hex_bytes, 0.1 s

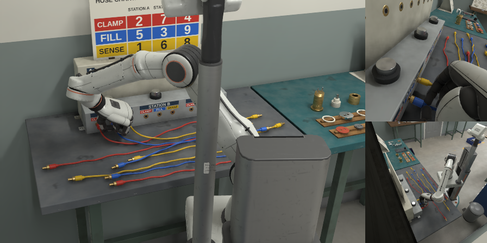R -239 904 1538, -16 94 31, 94 5 34, 0, tips 23 56 154, 26 77 156, 9 62 97, -14 58 86, -30 57 78. Base. Camera 926, 1 49 87, 100 -2 0

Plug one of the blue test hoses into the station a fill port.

8167FB805800800800FFF8008008008008008008018007F18018027EF8008047F2800800800
